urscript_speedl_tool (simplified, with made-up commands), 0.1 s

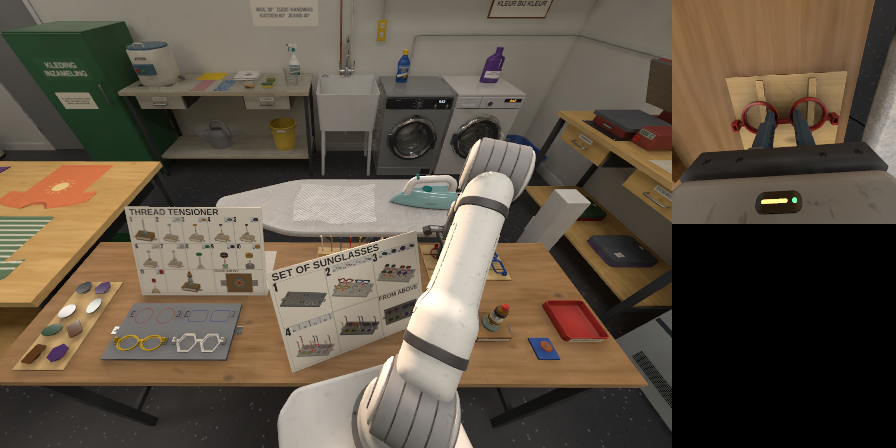R 386 758 593, 0 100 0, -4 0 100, 25. Base. Head -14 44. Camera 1636, 0 70 72, 100 0 0

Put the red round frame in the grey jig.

speedl(in_tool([0.001, 0.001, -0.086, 0.00, 0.00, 0.00]), a=5)
rq_move(255)
set_base([0.000, 0.000, 0.00])
set_head([0.00, 0.00])
